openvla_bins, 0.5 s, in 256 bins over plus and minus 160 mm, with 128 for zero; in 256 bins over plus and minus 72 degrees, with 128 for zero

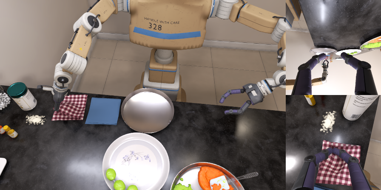R -404 52 961, -42 58 70, -13 -80 58, 0, tips 0 -9 145, 0 5 146. L 354 48 883, -76 47 45, 14 79 -59, 40, tips 0 28 146, 0 -28 146. Camera 867, 0 -59 -81

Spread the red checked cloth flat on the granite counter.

127 127 128 128 128 128 0 128 128 128 128 128 128 128 128 128 128 128 128 80 128 128 128 128 128 128
